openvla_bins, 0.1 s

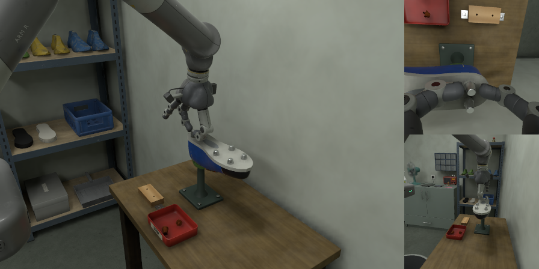R -28 -5 1012, -9 85 52, -54 -48 69, 20, tips 0 -23 158, 30 118 162, 0 20 160, -30 118 162. Camera 644, 0 -91 -41

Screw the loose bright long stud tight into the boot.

128 127 128 130 96 119 32 128 128 128 128 129 127 128 128 128 128 128 128
